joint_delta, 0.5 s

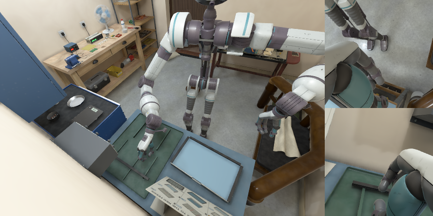R joints 30 33 -38 99 -5 -54 74, 752 -189 70, 41 17 -90, 88 -34 34, 8, tips 24 38 133, 26 78 136, 9 55 92. L joints 83 88 -91 124 91 -77 -108, 413 464 209, 39 24 -89, 69 56 46, 25, tips 21 -35 153, 30 -81 155, 6 -81 155. Torso joints 565. Base. Camera 1038 142 992, -59 -33 -74, -38 92 -10

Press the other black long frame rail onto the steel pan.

R640563453311861561286501t500500500i500500500m500500499 L500500500499500500500499t500500500m500500500 B500500500
